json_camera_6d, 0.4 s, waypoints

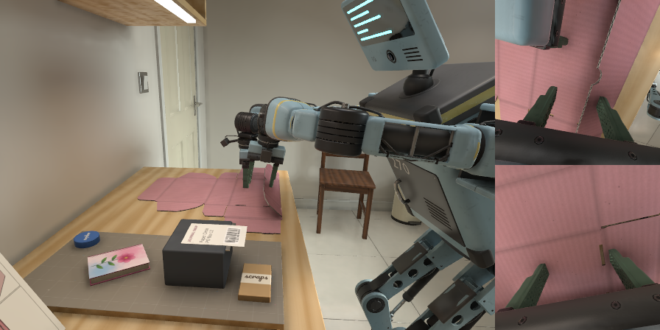R -2 54 1089, -2 96 28, 6 -28 96, 90. L 42 51 960, -17 94 30, 98 18 0, 60. Base. Camera 1228, 1 -96 -29
{"right": {"position": [-0.002, 0.054, 1.089], "rotation": [-0.998, -0.035, 0.057, 0.064, -0.283, 0.957], "gripper": 0.090}, "left": {"position": [0.042, 0.051, 0.960], "rotation": [0.054, -0.293, 0.954, 0.984, 0.179, -0.001], "gripper": 0.060}, "base": [0.000, 0.000, 0.000]}

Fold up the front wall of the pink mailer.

{"right": {"position": [-0.001, 0.063, 1.092], "rotation": [-0.998, -0.023, 0.052, 0.056, -0.277, 0.959], "gripper": 0.090}, "left": {"position": [0.083, 0.016, 0.910], "rotation": [0.073, -0.284, 0.956, 0.993, 0.113, -0.042], "gripper": 0.040}, "base": [0.000, 0.000, 0.000]}
